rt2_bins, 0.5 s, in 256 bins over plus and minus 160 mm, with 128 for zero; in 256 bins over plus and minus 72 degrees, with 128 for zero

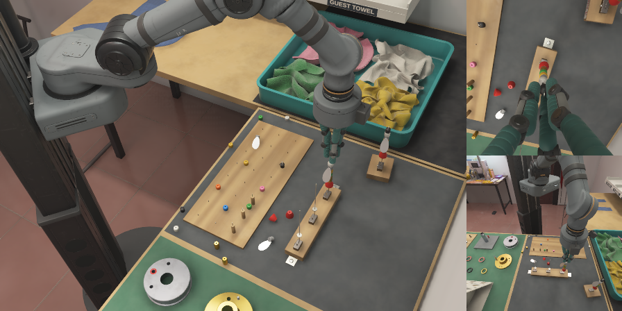R 581 -288 981, 0 0 -100, 99 17 0, 11. Base. Camera 185 -996 1908, 14 64 -75, 95 -31 -9

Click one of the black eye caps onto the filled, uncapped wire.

0 127 128 121 128 128 128 254 128 128 128
